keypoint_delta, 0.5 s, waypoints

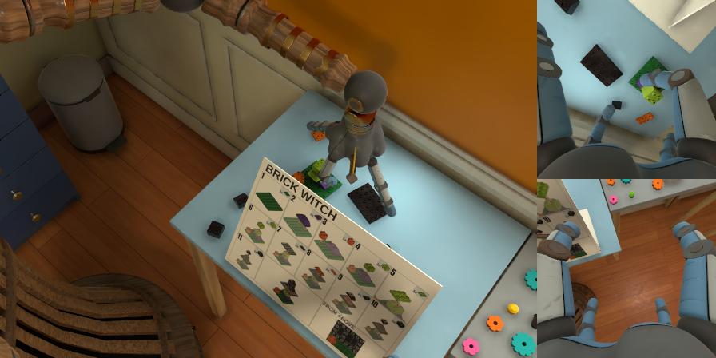R 168 961 93, 45 87 20, -15 29 -94, 195, tips 0 -110 179, 109 0 179, 0 109 179, -109 0 179. L 165 1093 668, -1 100 0, -81 0 -58, 73, tips 0 46 178, 144 0 159, 0 -46 178, -144 0 160. Base. Camera 1198, -2 86 51, 100 2 0

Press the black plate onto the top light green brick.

R501501498500500501500501501 L559568464491500505509500495t500503501i502500498m500498501r497500497 B500500500
